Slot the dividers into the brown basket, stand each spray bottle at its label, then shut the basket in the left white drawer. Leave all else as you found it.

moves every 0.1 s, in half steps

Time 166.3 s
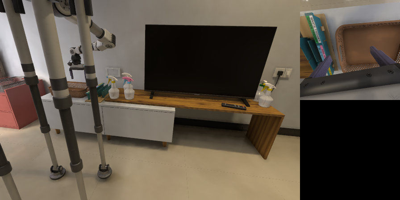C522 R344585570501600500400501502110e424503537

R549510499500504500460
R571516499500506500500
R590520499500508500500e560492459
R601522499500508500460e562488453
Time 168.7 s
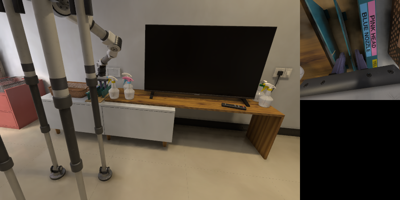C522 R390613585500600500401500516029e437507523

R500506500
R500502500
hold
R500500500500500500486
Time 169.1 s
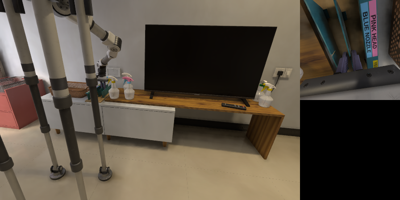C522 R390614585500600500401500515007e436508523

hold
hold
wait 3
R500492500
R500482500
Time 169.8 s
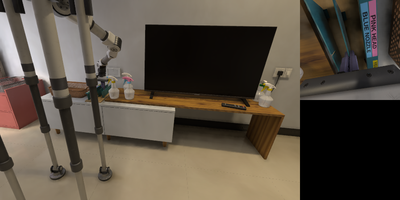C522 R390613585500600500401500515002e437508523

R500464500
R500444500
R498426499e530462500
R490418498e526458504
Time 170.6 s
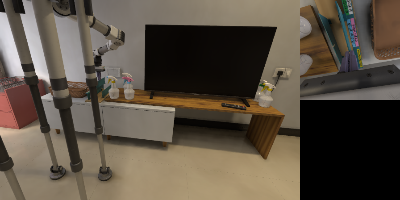C522 R383590585500600500401500516001e442497526

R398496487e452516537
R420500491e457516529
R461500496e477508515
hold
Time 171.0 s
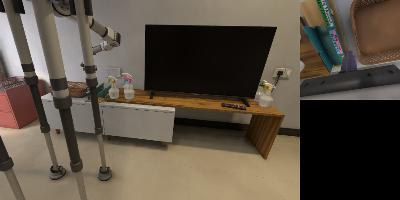C522 R365589583500600500401500516000e434500532

hold
R511502493500500500530
R526504486
R551508472500498500500
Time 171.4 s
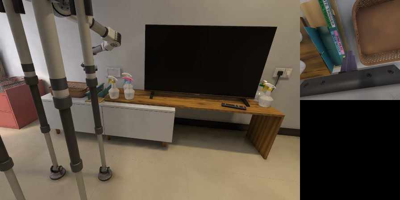C522 R367589581500600500401500516000e436500530

R572514461500496500500
R588516452500496500500e564486438
R596516448500496500500e565480435
R594516450500496500500e559480434
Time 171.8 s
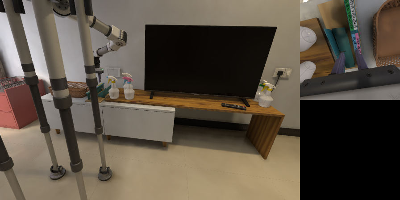C522 R385592572500600501401500514030e448497518

R581516454498496499500
R561510467
R538506478500498500500
R519504490
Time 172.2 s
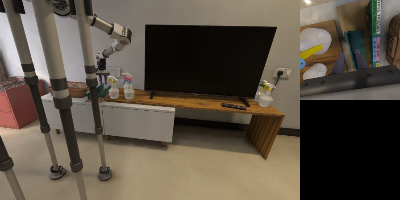C522 R397594565500600500401500512030e456495507

hold
hold
hold
R501506513
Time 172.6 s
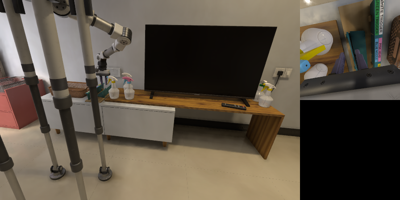C522 R399595564500600500401500511030e456495507

R503514527
R504528546
R505540562e466520541
R505550562e460524543
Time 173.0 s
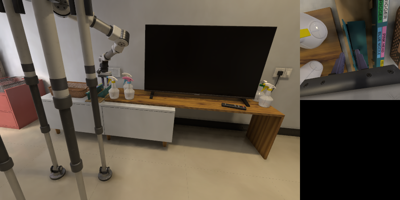C522 R400602575500600500401500511030e452498512

R505554549
R503552527
R502544511500500500484
R501530503
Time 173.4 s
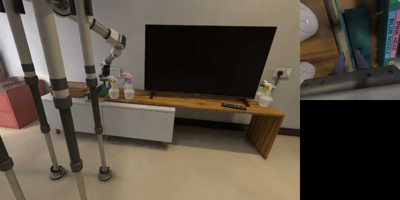C522 R400612580500600499401500511030e445504517

R500518500
hold
hold
R500500500500500500486
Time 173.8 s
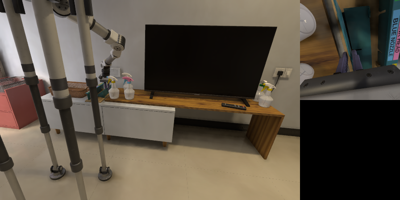C522 R400613580500600500401500511014e444505517

hold
hold
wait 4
R503500499
R507500498
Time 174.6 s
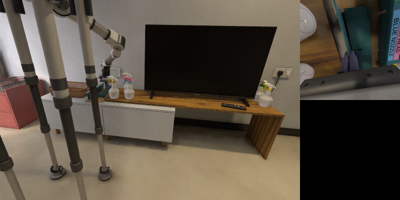C522 R401613580500600500401500511002e444505517

R511498498
R513490499
R509478499
R496462500e515476501
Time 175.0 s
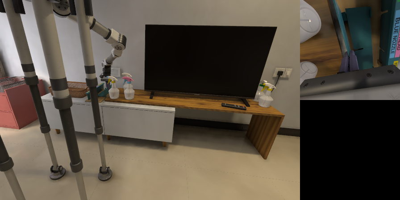C522 R403610579500600500401500511002e446504516

R478450500e512472507
R453444500e503476514
R433440503e494480521
R418440503500502500500e484486530
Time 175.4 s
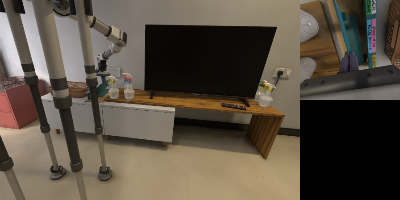C522 R394600580500600500401500511002e447499519

R411444503e478488537
R405456503499502502500e467496541
R400466505e458502544
R396482504500502500500e446510546
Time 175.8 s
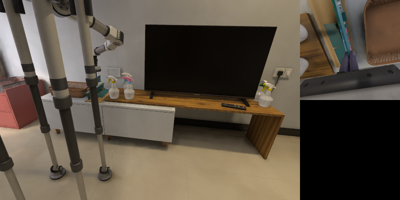C522 R372589581500600500401500513002e440498527

R392492504500502500500e436516546
R392498504e429518546
R392500504500502500500e426516545
R390500504e421516541
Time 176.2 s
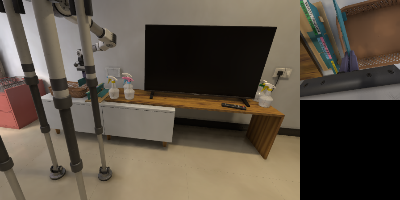C522 R352589581500600500401500514002e425501537

R390500504502502501500e416514537
R390500504501502503500e413512534
R390500504499502502500e410508530
R392498504e407506527
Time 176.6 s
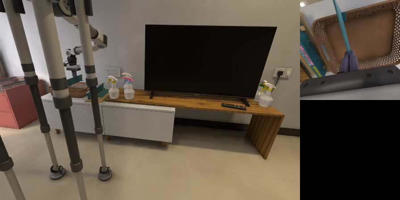C522 R325589582500600499401500516002e407504545

R392498504502502501500e404504522
R401500503502502501500e411502516
R416500503e419500510
R439498503e442498506
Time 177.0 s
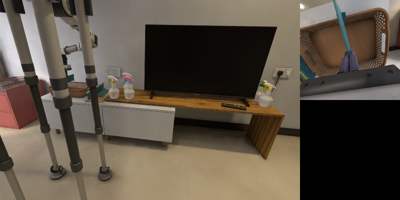C522 R306589583500600500401500517002e387504548

R461498502
R482498502
R496500500
R500500500500502500500
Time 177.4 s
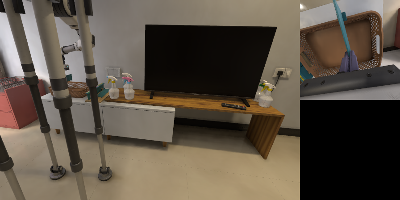C522 R302589583500600500401500517002e382504549

hold
hold
R502506507
R503514514
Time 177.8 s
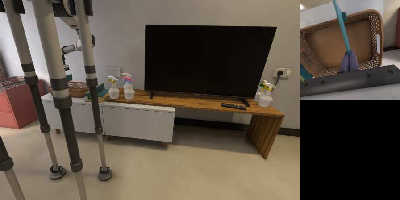C522 R303590584500600500402500518002e382504549

R505528526
R505540532
R504556529
R503568520
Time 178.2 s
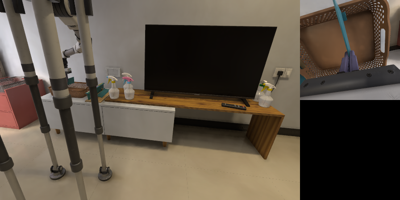C522 R304600589500600499402500518002e377507547

R502572511e461520483
R500568504
R499554502
R500540500500500500520
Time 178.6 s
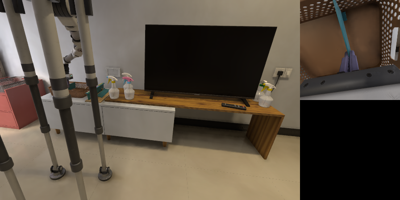C522 R304613590500600500402500517002e369511543

R500524500
R500512500
R500504500
hold
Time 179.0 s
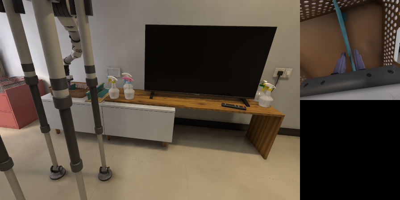C522 R304615590500600500402500517022e366512542

hold
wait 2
R500492500
R502482501
R507466503499498502500
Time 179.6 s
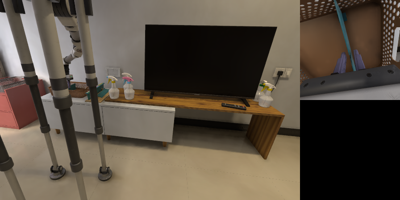C522 R304613591500600500401500517022e368512542

R519454505501496503494
R536444511501496503500e571478522
R554438516501494503500e580474521
R567440521500492504500e589476514
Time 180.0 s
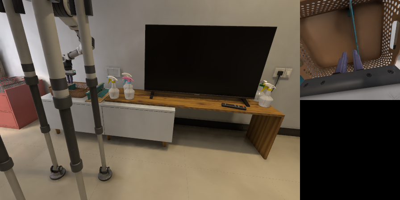C522 R311602593498600501401498514016e382508546

R577444522500492506500e592478507
R581446524500492506500
R581446524500492504500
R573452521499492504500
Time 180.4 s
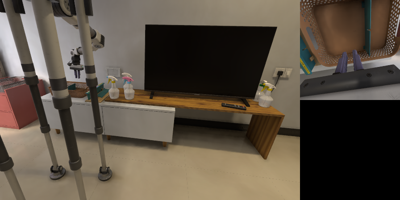C522 R329589598493600501400493507016e401504546

R561458519499492504500
R544472512
R527482508499498502500e524486498
R511492504
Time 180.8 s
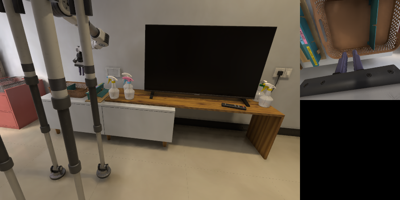C522 R338583601491600500400491504016e410501545

hold
hold
hold
B497501498
B489506493
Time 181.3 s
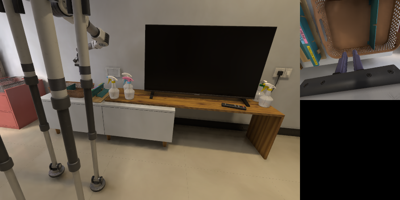C522 R338583601491600500400491504016e410500545

B477512484
B464518476
R501496498 B455523470
B448528466
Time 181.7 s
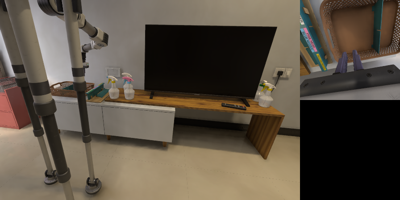C522 R343583590491600500401491511016e412500530

B445530463
B444530462
B446528464
B452525468
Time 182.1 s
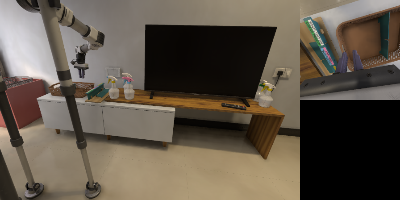C522 R349583570491600502403491521016e411500502

B460521473
B470516479
B482510487
hold
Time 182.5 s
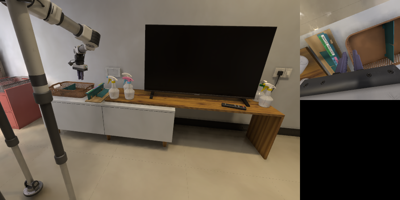C522 R352583558492600502404491528016e409500487

hold
hold
hold
hold
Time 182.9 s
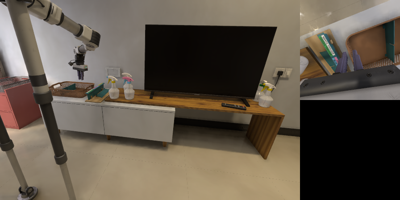C522 R352583558492600502404491528016e410500487

hold
hold
R500506500e500506500
R500522500e500522500
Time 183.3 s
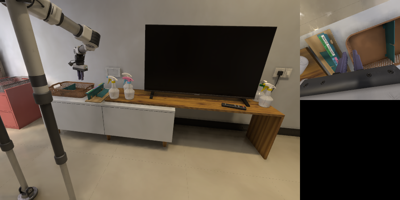C522 R352584558492600502404491528016e409500487

R500538500e500538500
R500546500e500546500
R500542500e500544500
R500532500e502534501
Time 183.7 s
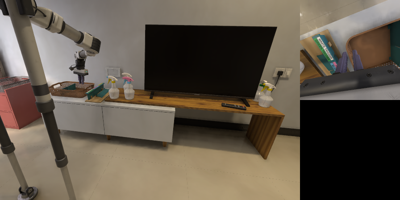C522 R352593558492600502404491528016e409509487

R500516500
hold
hold
R511504500500498500500
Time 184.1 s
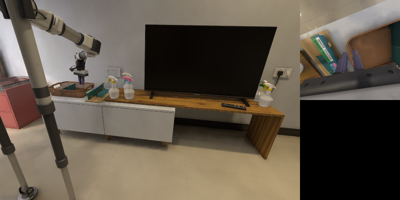C522 R352594558492600502404491527016e410511487

R525506501501496503500
R548508503500494504500
R567510504500492504500
R586514504502490505500
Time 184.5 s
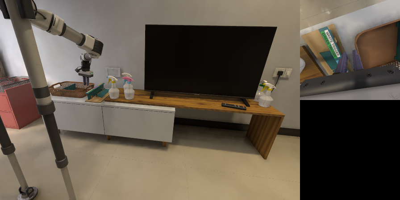C522 R363596559489599502403488523016e414512483

R597516504502488507500e537500469
R592514505502488507500e531498473
R580512504502490505500e523500479
R555510501501492503500
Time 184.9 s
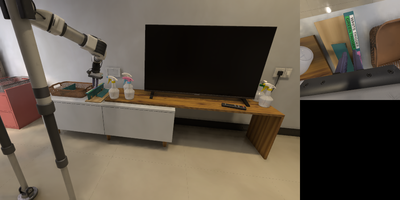C522 R381599559484599502402483515016e420513478

R536506501501496503500
hold
R506500500500500500500
hold
hold
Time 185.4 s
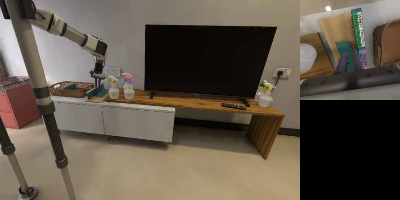C522 R384600559483598502402483513016e421513476

R500506500
R500512500501498503500
R500524500500496504500
R500532500502496507500
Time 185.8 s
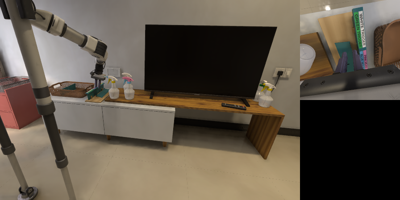C522 R385602560481598502403481512016e420514476

R497540501
R496544500500498504500
R493544502
R493540502e478512509
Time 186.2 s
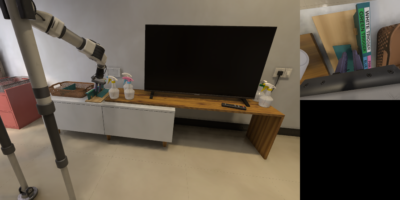C522 R384611560478597502403478510016e416519477

R491534501e482508508
R494528500
R494522500
R497516501
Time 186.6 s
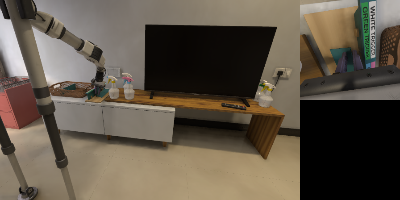C522 R382617560478597502403478510016e412521478

R497512501
R498508499
R498504499
hold
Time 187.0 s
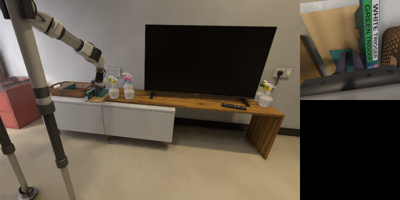C522 R382619560478597502403478510016e411522479

R500500500500500500484
hold
hold
hold
hold
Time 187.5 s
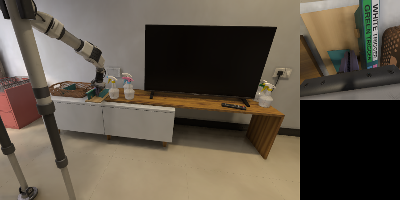C522 R382619560478598502403478510003e411522479

hold
hold
hold
R500496500
R502490501
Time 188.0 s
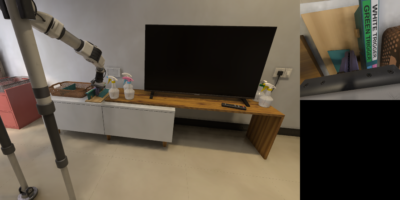C522 R382618560478598502403478510002e411522479

R506478500
R511466500
R514452497
R516442497e537472488
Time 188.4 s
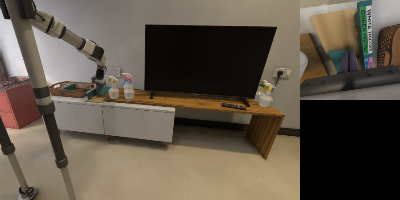C522 R384610559478597502403478510002e416519477

R517436494501498498500e538468489
R513438488500496496500e537468486
R506450472500492489500
R498466459498488482500
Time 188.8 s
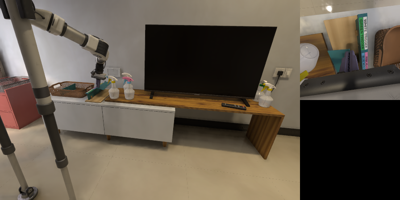C522 R386599555484599502402483506002e424513473

R488484442498484478500
R481496431497480473500e525476486
R481500427500480470500
R481500427501478468500
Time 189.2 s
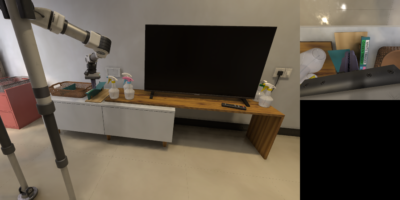C522 R383597543501600501400501494002e429508470

R478500428503478469500
R478500428503478469500e504482506
R480500428505480470500e500482511
R480498428505478470500
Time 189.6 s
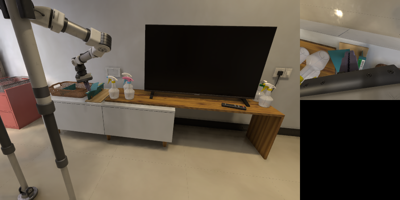C522 R378597526525597507406526477002e430505471

R477498430507478471500
R477498430507478471500
R477498430509480471500
R477498431511480470500e471506532
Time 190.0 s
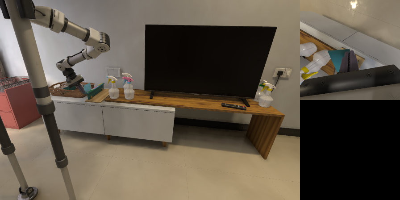C522 R374596511543588518418547466002e428505474

R477498431513478471500
R476496433513478471500
R472498443514478473500
R469502456514480473500
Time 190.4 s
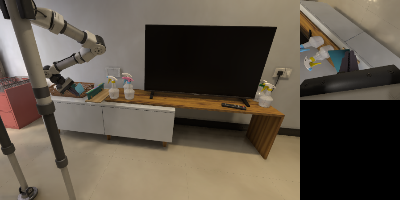C522 R368596498555575536436566460002e418509482

R466510483516480474500
R462516511518478475500
R455524534520478475500
R452526548519478477500e407528531
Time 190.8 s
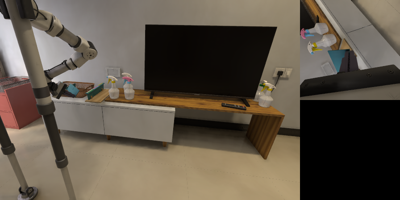C522 R361599500560561551454579461002e402517488

R449528556521478478500e407524527
R449528558521478478500e409524519
R449528558522478481500e413526510
R449526558524478481500e416524503
